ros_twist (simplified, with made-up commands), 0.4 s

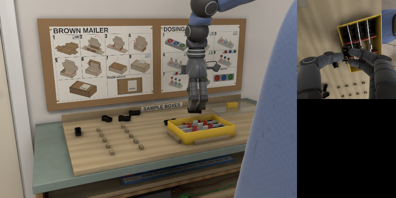R 647 -110 93, 0 0 -100, -93 38 0, 14, tips 0 -20 159, 15 16 160, -15 16 160. Base. Camera -125 426 364, 88 -41 -25, -42 -91 -1

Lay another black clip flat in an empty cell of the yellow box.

twist: {linear: {x: -0.122, y: 0.021, z: -0.003}, angular: {x: 0.00, y: 0.00, z: 0.65}}
gripper: {position: 0.000}
thumb: {thumb_x: 0.000, thumb_y: 0.000, thumb_z: 0.000}
index: {index_x: 0.000, index_y: 0.000, index_z: 0.000}
middle: {middle_x: 0.000, middle_y: 0.000, middle_z: 0.000}
cmd_vel: {linear: {x: 0.000, y: 0.000}, angular: {z: 0.000}}
